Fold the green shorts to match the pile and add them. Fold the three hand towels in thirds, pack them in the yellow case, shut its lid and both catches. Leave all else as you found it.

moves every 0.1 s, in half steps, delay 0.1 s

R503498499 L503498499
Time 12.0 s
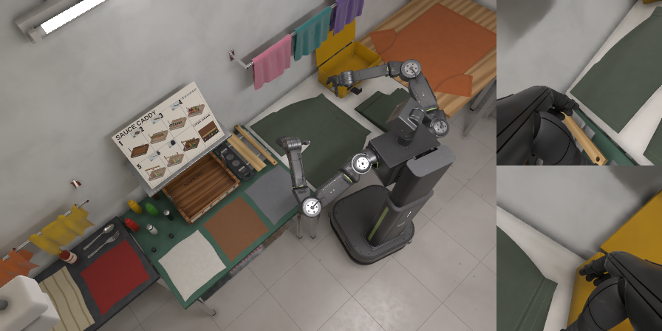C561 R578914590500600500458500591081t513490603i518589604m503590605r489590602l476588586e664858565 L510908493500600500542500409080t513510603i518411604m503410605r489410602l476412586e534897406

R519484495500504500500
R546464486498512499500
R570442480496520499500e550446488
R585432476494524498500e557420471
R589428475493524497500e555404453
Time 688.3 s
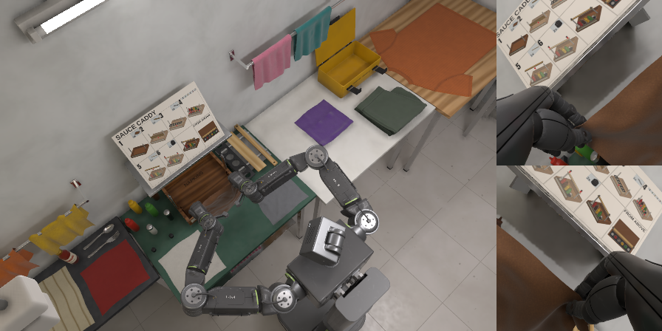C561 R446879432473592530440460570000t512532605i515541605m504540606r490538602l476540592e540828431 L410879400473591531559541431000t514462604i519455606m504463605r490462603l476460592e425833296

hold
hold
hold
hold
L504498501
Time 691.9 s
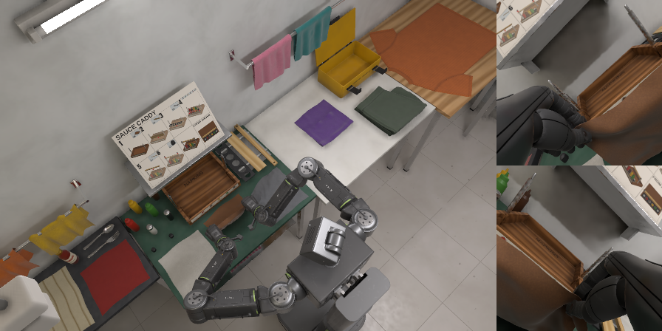C561 R457919419473591530441459570000t512532605i515541605m504540606r490538602l476540592e535851430 L421919387473591531559541431000t514462604i519455606m504463605r490462603l476460592e424853294

R530536469492500493500e488504491 L530536469492500493500
R530536469492500493500e488504491 L530536469492500493500
R530536469492500493500e488502491 L528534468492500493500
R529534466492500493500e484500487 L530536467491500494500
R530534469492500493500e485502488 L530536467491500494500
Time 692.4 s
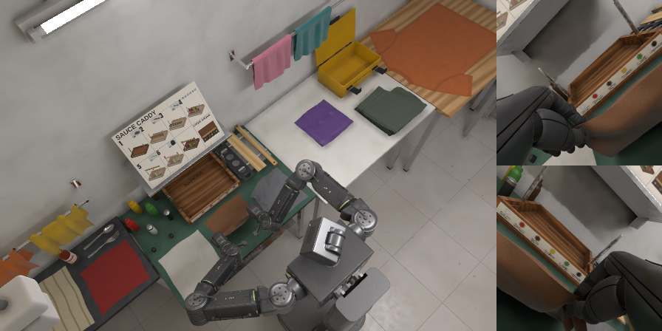C561 R464927411478594525439467572000t512532605i515542605m504540606r490538602l476540592e533853428 L427927380478594526561534428000t514461604i519455606m504463605r490462603l476460592e425856292

R530534469491500494500e487508489 L530536469491500494500
R530536469491500494500e487508489 L528534468492500493500
R528536468491500494500e489512489 L528534468492500493500e504520489
R528536468492500493500e489514489 L528534468492500493500e506524485
R524530471494500493500e491514490 L526530472493500495500e506526485
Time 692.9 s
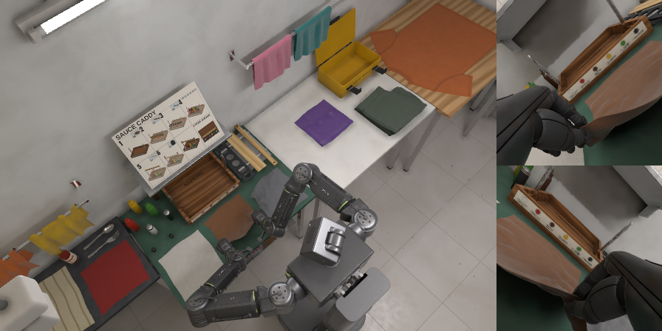C561 R469935405482596520437474573000t512532605i515542605m504540606r490538602l476540592e530854426 L433935373483596520563527427000t514461604i519455606m504463605r490462603l476460592e425859290

R522526477494500493500e492512493 L522526477493500495500e505518493
R521522480495500496500e494510493 L521522480495500496500
R518520481495500496500 L518520481495500496500
R518520481495500496500 L518520481495500496500
R518520481495500496500 L518520481495500496500
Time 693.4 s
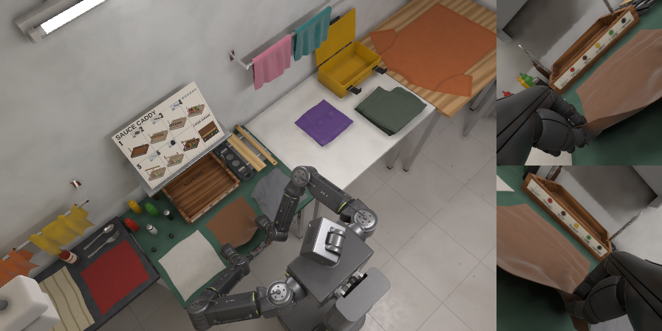C561 R473940400486598516437478574000t512532605i515542605m504540606r490538602l476540592e529856425 L437940369486598517563522426000t514461604i519455606m504463605r490462603l476460592e426862289

R518520481495500496500 L518520481495500496500
R518518481495500496500e496510494 L517520483495500496500
hold
R507506492 L507506494
hold
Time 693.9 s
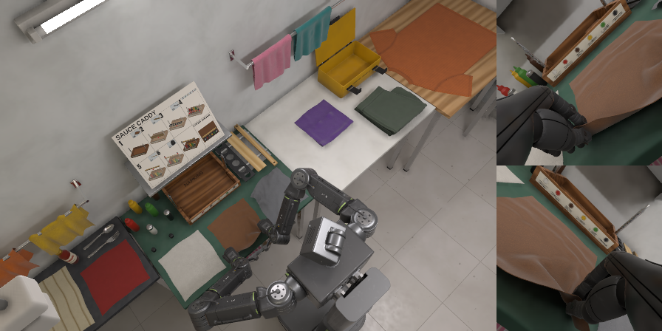C561 R476944396489599513436483575000t512532605i515542605m504540606r490538602l476540592e528859424 L440945365489598513564518425000t514461604i519455606m504463605r490462603l476460592e426864288

hold
hold
R506500496e495496496 L506500496
R509502493e493494495 L509502493
R512504492e488490491 L511504489
R510504491e488490491 L511502489
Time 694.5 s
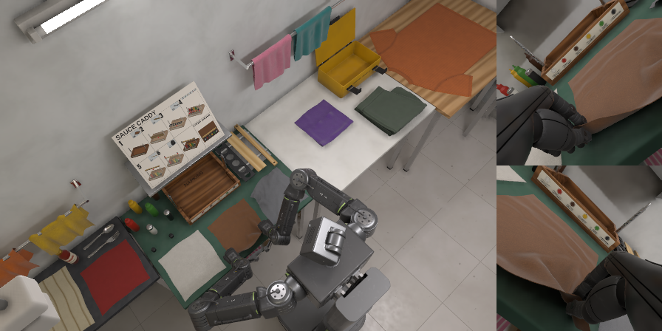C561 R477945395489599513436483575000t512532605i515542605m504540606r490538602l476540592e527858423 L441945364489598513564517425000t514461604i519455606m504463605r490462603l476460592e426864288

R507502492e490492492
hold
hold
L503500499
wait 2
R505498498t502517493i502489495m500496497r499502500l500502500 L505498498t500486494i498509496m500501498r499498500l500498500
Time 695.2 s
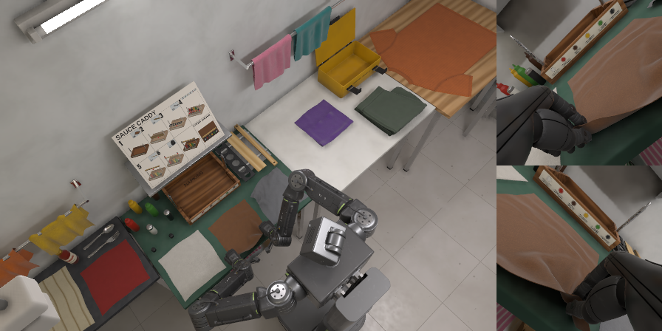C561 R478946394489599513436483575000t512532605i515542605m504540606r490538602l476540592e526858421 L442946363489598513564517425000t514461604i519455606m504463605r490462603l476460592e427864288

R506498496t501504498i503500500m500507500r499510501l498509501e495496496 L506498496t499501499i499499499m499490501r499493500l498491501
R509498495t500489500i501519502m500516501r499524502l499518501e490490492 L509498495t498518501i499486500m499479501r499481501l499478501
R507498494t499482500i499520500m500518500r499523501l501522500e490490492 L507498492t499523501i499483500m500477501r500481500l500478500
R509498493t500482500i499519499m500513499r501512499e490490492 L507498492t499522500i499485499m500483499l502486499
R509498493t500490500i499508499m500510499r501506498e490488492 L507498492t500511499i500493499m500492499r501491499l502494499
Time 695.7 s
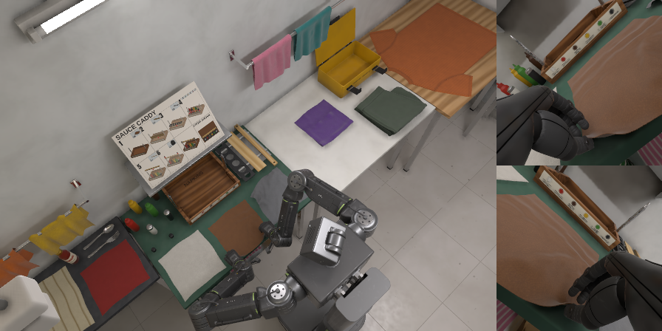C561 R479945394489599513436483575024t512521605i518558606m503556606r488561604l476560593e524856420 L443945362489598513564517425024t513478605i518440606m503441606r489443603l475439593e427864287

R509498493t500497500e493490495 L509498495i500498500l501497499
R507496494l500501499e492490493 L509496495
R507498494m500501500e492492493 L509498495
R507498494e492492493 L509498493i500501500
R507498492e492492493 L507498492
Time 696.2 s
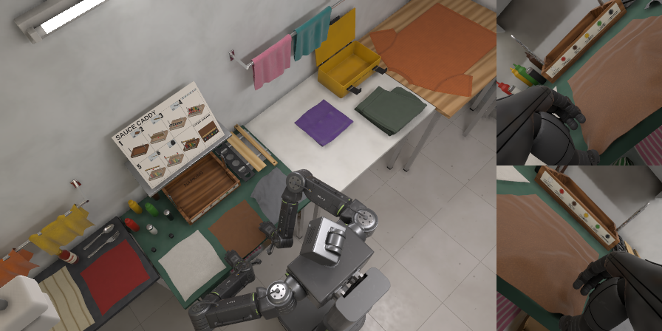C561 R480945392489599513436483575036t512515605i517563605m503563605r489564602l477565592e523854419 L444945361489598513564517425036t513485604i518436606m503436605r490437602l477434592e427865286

R507498492e492492493 L507498492
Re494496493
R505498498
hold
hold
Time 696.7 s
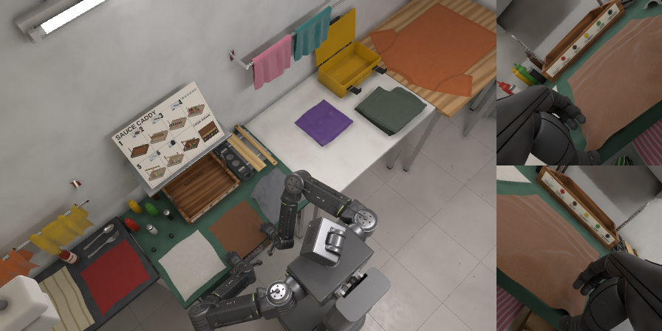C561 R481945391489599513436483575036t512515605i517563606m503563605r489564602l477565591e522853418 L444945360489598513564517425036t513485604i518437606m503436605r490437602l477434592e427865285

R501468503e499470502 L501468503
R498438506 L498436506
R497414507 L497412507
R497408507e515422512 L497406507
R497406507 L497406507
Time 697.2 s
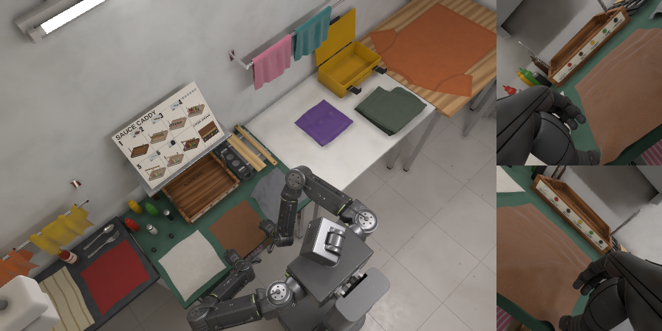C561 R480933392489599513436483575036t512515605i517563606m503563605r489564602l477565591e523844420 L444934361489598513564517425036t513485604i518437606m503436605r490437602l477434592e427859281

R494406509 L497406507
R494406509e525420508 L497404507
R496410509e522418498 L497410507
R499436504 L498436506
R501464503
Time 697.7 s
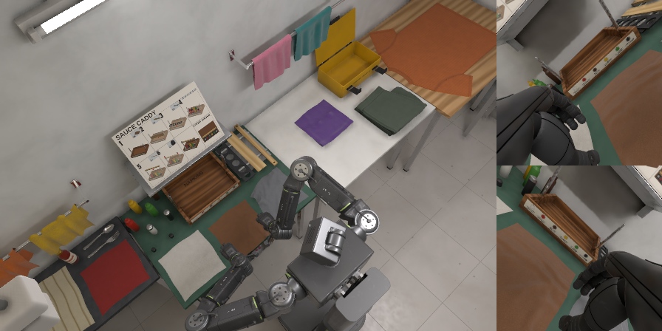C561 R479916394489599513436483575036t512515605i517563606m503563605r489564602l477565591e527830421 L443916363489598513564517425036t513485604i518437606m503436605r490437602l477434592e428853276

hold
L502496501
hold
R503500499
hold
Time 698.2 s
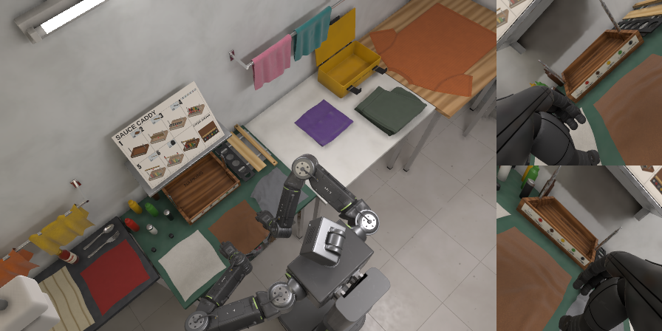C561 R478914394489599513436483575036t512515605i517563606m503563605r489564602l477565591e528826421 L442914363489599513564517425036t513485604i518437606m503436605r490437602l477434592e428852275

hold
R503500499
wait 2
R496514533496500499500
R488526564491500494500
R483536592488500491500
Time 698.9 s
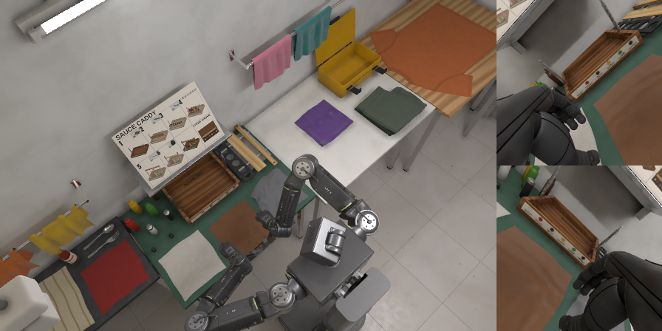C561 R477916398490599511436485575036t512515605i517563606m503563605r489564602l477565591e530827423 L442914363489598513564517425036t513485604i518437606m503436605r490437602l477434592e428852275

R482540600488500491500e553538556
R481540602488500491500e557558557
R479540601488500491500e555562552
R479540601488500491500e551566544
R481540602488500491500e539554531
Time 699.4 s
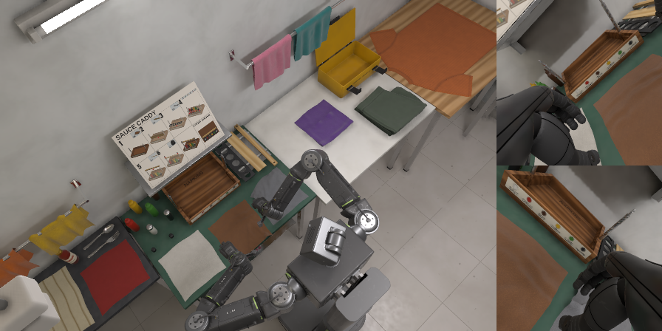C561 R473924418498600502435497576036t512515605i517563606m503563605r489564602l477565591e541837434 L442914363489598513564517425036t513485604i518437606m503436605r490437602l477434592e428852275

R481542602488500491500e532554523
R481540598490500492500e523558518
R485542580490500494500
R492546559491500494500
R494550543493500495500
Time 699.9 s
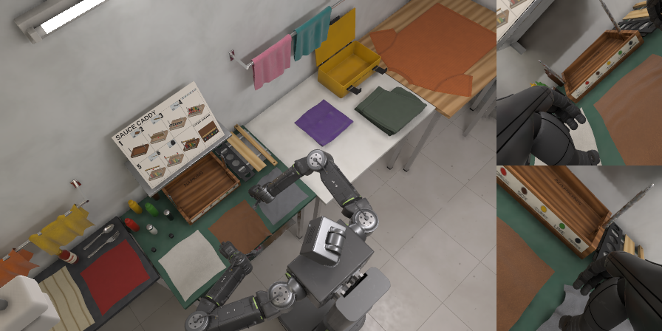C561 R469934437505600494435508576036t512515605i517563606m503563605r489564602l477565591e545848437 L442914363489598513564517425036t513485604i518437606m503436605r490437602l477434592e428851275

R494548536493500495500
R493548534493500495500
R494546532493500495500
R497532523
hold
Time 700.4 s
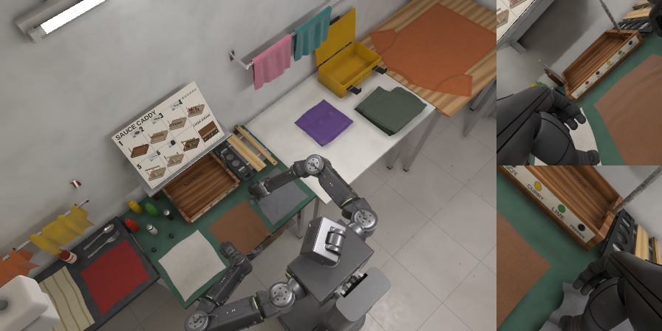C561 R467943443509599489436514575036t512515605i517563606m503563605r489564602l477565591e543856435 L442914363489598513564517425036t513485604i518437606m503436605r490437602l477434592e428851275

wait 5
R502498501
hold
hold
hold
R503504499
R503510499
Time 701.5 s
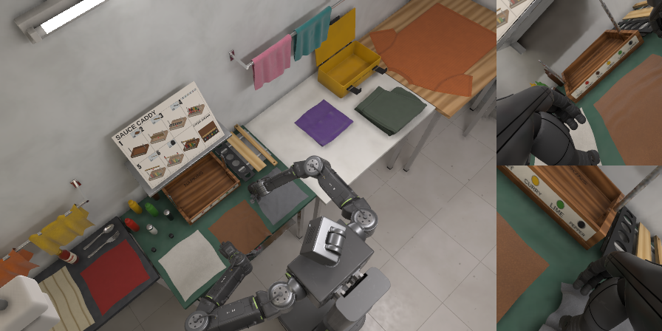C561 R467944444509599489436514575036t512515605i517563606m503563605r489564602l477565591e543856435 L442914363489598513564517425036t513485604i518437606m503436605r490437602l477434592e428851275

R503514499
R503514499
R503516497
R505514498e493504495
R505510498e491506496
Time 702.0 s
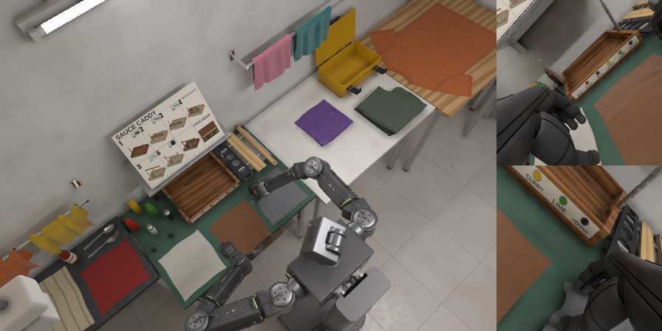C561 R467947444509599489436514575036t512515605i517563606m503563605r489564602l477565591e542858434 L442914363489598513564517425036t513485604i518437606m503436605r490437602l477434592e428852275

R503504499
hold
hold
R497500503i501500500
R491500507e496514494
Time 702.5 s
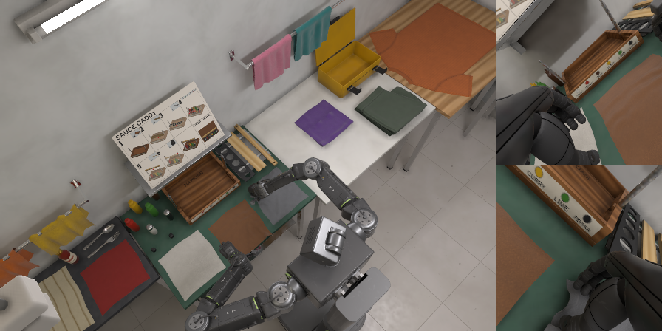C561 R467948444508599489436514575035t512515605i517563605m503563605r489564602l477565591e541858434 L442914363489598513564517425036t513485604i518437606m503436605r490437602l477434592e428852275

R485500511e495520491
R484500513e495524491
R484500513e493524491
R484500513i500502500e489522489
R484500513e492520488
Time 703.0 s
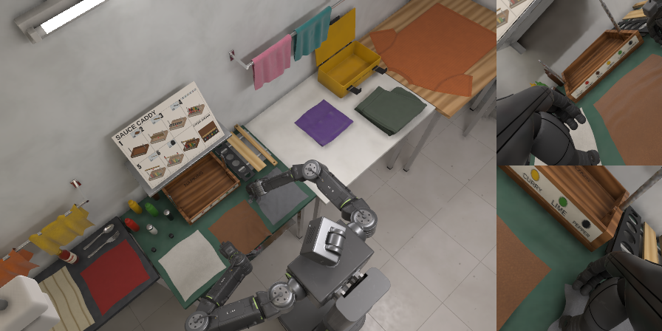C561 R464948446509599489436514575034t512515605i518561605m503563605r489564602l477565591e541862433 L442914363489598513564517425036t513485604i518437606m503436605r490437602l477434592e428852275

R484500513e490522487
R484500513i500503500
R484500513500500500500
hold
Ri500504501
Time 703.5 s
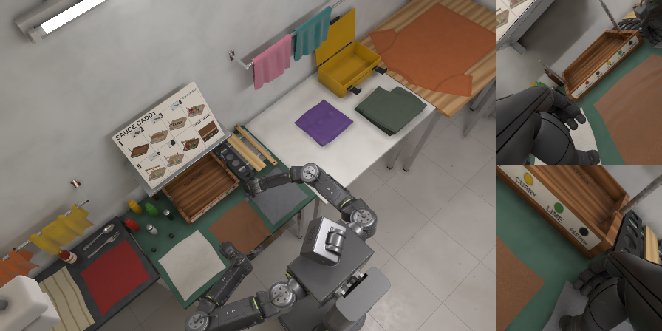C561 R460948449509599489436514575035t512515605i518562605m503563605r489564602l477565591e538866430 L442914363489598513564517425036t513485604i518437606m503436605r490437602l477434592e428852275

hold
Rm500501501
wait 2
R506474496503500503500t500498500i500507500m500503500r500502500l500502500 L505496521t500502501i500498500m500498501r500497500l500498500
R509446493508500507500i500508500m500504500 L505492541496500499500
R513422490510500508500i500503500 L507490559t500501500r500498500
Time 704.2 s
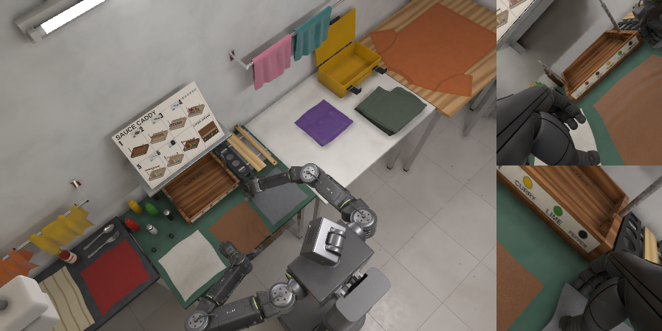C561 R460945449507599491435512575040t512514605i518568605m503565605r489565602l477567591e539863431 L442914365489599513564517425039t513487605i518436606m503435606r490435602l477433592e427852279

R519416486512500509500i500498500m500501500 L509490564495500496500
R531422476510500508500m500499500e538442530 L515492564
R546432465508500507500i500497500 L524494563497500497500
R558440456506500507500 L528494565496500499500
R562444453505500504500 L530494566496500499500e496494591
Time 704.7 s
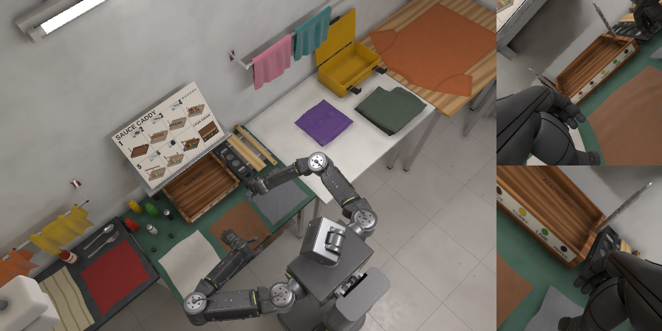C561 R465931445502600497435503576040t512513605i518566606m503565605r489566602l477567591e546854437 L445912377491599510565513425039t513486604i518435606m503435606r490434602l477433592e424851292

R564444452505500504500 L530494566497500497500e500492586
R564444452505500504500 L530494566497500497500e505490586
R564444452505500504500 L530494566497500497500
R562446452505500504500 L530496566497500497500e511486582
R562446452505500504500 L531496564497500497500e514478583
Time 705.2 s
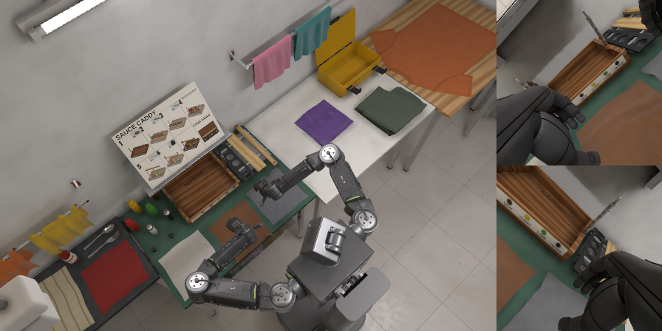C561 R478918435497600502435496576040t512513605i518565606m503565605r489566602l477567591e560845443 L451912393494600507565509425039t513486604i518435606m503435606r490434602l477433592e425849313

R560448453505500504500 L528496560e520468579
R544462466 L520496542498500499500
L513496522
hold
hold
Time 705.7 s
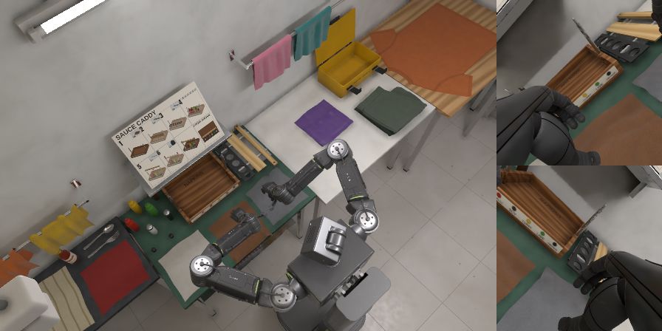C561 R486911429495600505435493576040t512513605i518565606m503565605r489566602l477567591e565841444 L455911401495600505565507424039t513486604i518435606m503435606r490434602l477433592e427845324

hold
hold
L501500498
L499500497
hold
hold
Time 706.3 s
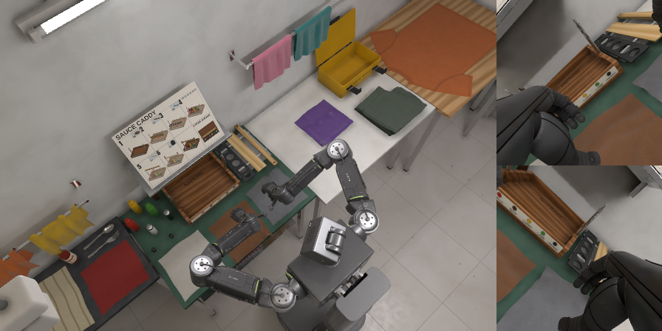C561 R486911429495600504435494576040t512513605i518565606m503565605r489566602l477567591e565841444 L454911401495600505565507424039t513486604i518435606m503435606r490434602l477433592e427845324

hold
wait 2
B500497500
B500491500
B501484500
B502478500
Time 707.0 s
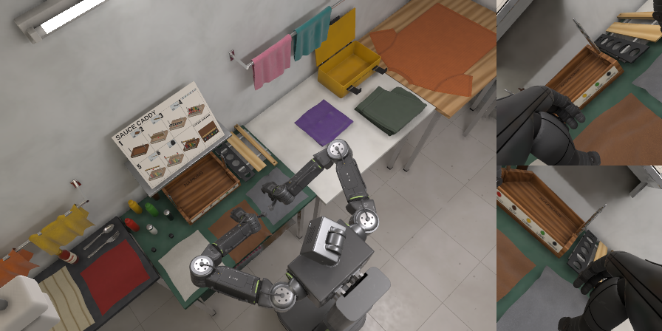C561 R487911430496600505435494576040t512513605i518565606m503565605r489566602l477567591e568841446 L455911402495600506565507424039t513486604i518435606m503435606r490434602l477433592e430845326

R507500503 B502471500
B502465500
B502460500
B502455500
B503449500
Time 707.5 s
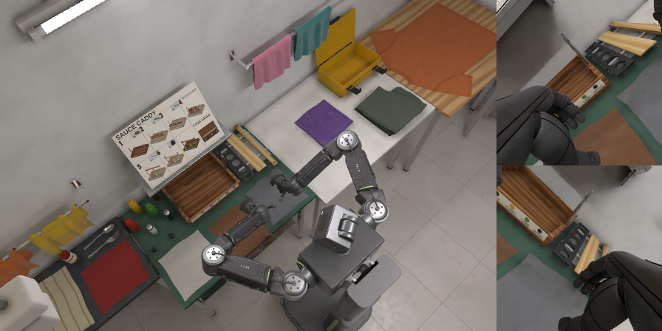C561 R500911442495600504435494576040t512513605i518565606m503565605r489566602l477567591e582841459 L468911414495600505565507424039t513486604i518435606m503435606r490434602l477433592e443845339

B503444501
B503440501
B503436500
B504433500
B504431500
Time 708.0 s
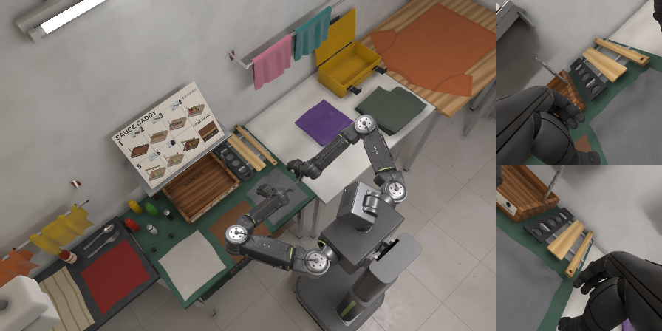C561 R520911461495600504435494576040t512513605i518565606m503565605r489566602l477567591e599841476 L488911433495600505565507424039t513486604i518435606m503435606r490434602l477433592e461845356

B504429500
B504428500
B504427500
B504426500
B504426500
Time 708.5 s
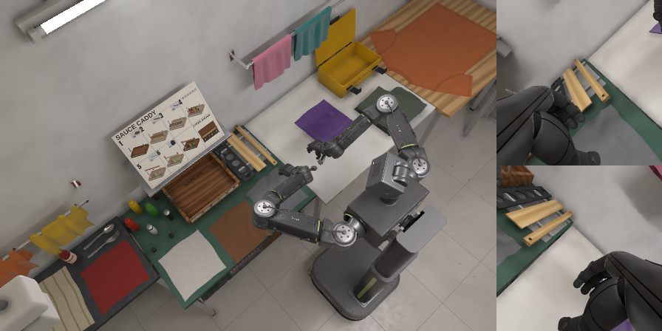C561 R547911486495600504435494576040t512513605i518565606m503565605r489566602l477567591e626841502 L515911459495600505565507424039t513486604i518435606m503435606r490434602l477433592e488845381

B504428501
B504430501
B504432500
B504434500
B503438500
